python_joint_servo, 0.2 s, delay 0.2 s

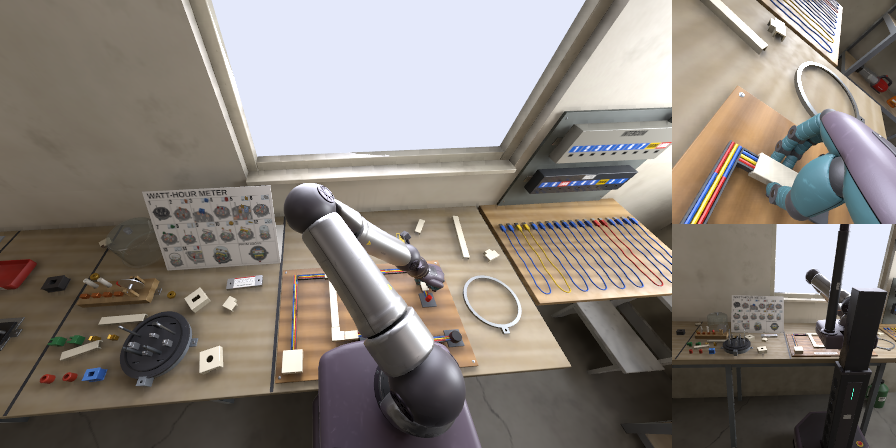R joints -32 70 -50 123 70 9 29, 380 -189 879, 2 -1 -100, -3 -100 1, 17, tips 15 28 124, 24 60 125, 7 61 125, -10 43 56, -22 42 51. Torso joints 792. Base. Head -4 51. Camera 18 150 1673, 63 -5 -77, -7 -100 0
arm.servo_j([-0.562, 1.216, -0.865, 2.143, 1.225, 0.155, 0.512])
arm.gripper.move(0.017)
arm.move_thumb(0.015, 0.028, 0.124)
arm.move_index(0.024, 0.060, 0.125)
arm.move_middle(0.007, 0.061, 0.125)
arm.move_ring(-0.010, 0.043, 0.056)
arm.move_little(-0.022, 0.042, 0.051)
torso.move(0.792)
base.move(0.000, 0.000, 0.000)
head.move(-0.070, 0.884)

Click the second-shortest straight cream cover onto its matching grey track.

arm.servo_j([-0.524, 1.229, -0.813, 2.123, 1.244, 0.117, 0.497])
arm.gripper.move(0.002)
arm.move_thumb(0.021, 0.076, 0.098)
arm.move_index(0.019, 0.035, 0.113)
arm.move_middle(0.005, 0.038, 0.112)
arm.move_little(-0.022, 0.042, 0.050)
